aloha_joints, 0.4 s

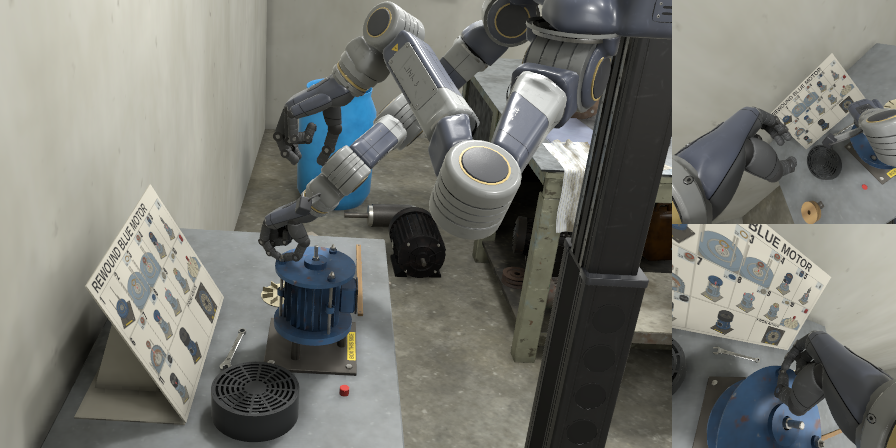R joints 6 39 -78 75 1 -87 94, 491 -8 192, 1 0 -100, 90 -44 1, 0, tips 17 36 106, 19 55 109, 6 45 63, -10 42 56, -22 42 51. L joints 54 74 -70 123 55 -92 48, 443 164 472, 2 1 -100, -98 17 -2, 26, tips 15 -27 124, 24 -67 125, 7 -67 125, -10 -40 66, -21 -39 59. Torso joints 819. Base. Camera 406 1308 898, -1 -90 -43, -100 -2 5
[0.941, 1.285, -1.226, 2.153, 0.964, -1.598, 0.840, 0.27, 0.015, -0.027, 0.124, 0.024, -0.067, 0.125, 0.007, -0.067, 0.125, -0.010, -0.040, 0.066, -0.021, -0.039, 0.059, 0.104, 0.686, -1.360, 1.308, 0.012, -1.525, 1.635, 0.00, 0.017, 0.036, 0.106, 0.019, 0.055, 0.109, 0.006, 0.045, 0.063, -0.010, 0.042, 0.056, -0.022, 0.042, 0.051, 0.819, 0.000, 0.000, 0.000]

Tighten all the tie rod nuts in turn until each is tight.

[0.942, 1.284, -1.226, 2.151, 0.964, -1.596, 0.837, 0.27, 0.015, -0.027, 0.124, 0.024, -0.067, 0.125, 0.007, -0.067, 0.125, -0.010, -0.040, 0.066, -0.021, -0.039, 0.059, 0.062, 0.691, -1.325, 1.276, 0.020, -1.554, 1.679, 0.00, 0.021, 0.060, 0.088, 0.025, 0.030, 0.088, 0.006, 0.044, 0.063, -0.011, 0.042, 0.057, -0.021, 0.042, 0.051, 0.819, 0.000, 0.000, 0.000]
